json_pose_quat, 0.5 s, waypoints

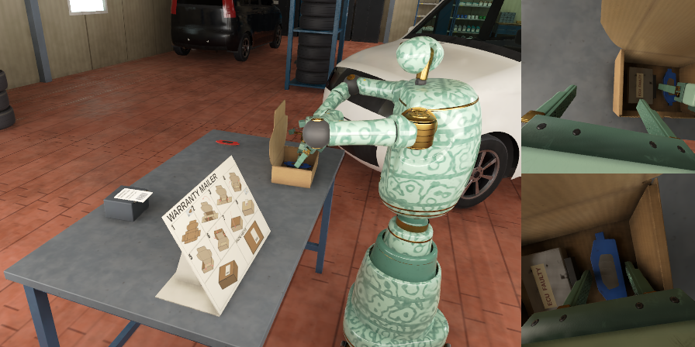R 533 -169 822, 26 2 -97, 8 -100 0, 60. L 466 60 948, 48 -5 -88, -7 -100 2, 108. Base. Camera 159 1520 1571, 28 -86 -43, -94 -33 4
{"right": {"position": [0.533, -0.169, 0.822], "rotation": [0.007, -0.991, -0.040, -0.130], "gripper": 0.060}, "left": {"position": [0.466, 0.060, 0.948], "rotation": [0.018, 0.969, -0.030, 0.246], "gripper": 0.108}, "base": [0.000, 0.000, 0.000]}

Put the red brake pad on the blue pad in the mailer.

{"right": {"position": [0.533, -0.168, 0.856], "rotation": [0.007, -0.991, -0.040, -0.131]}}
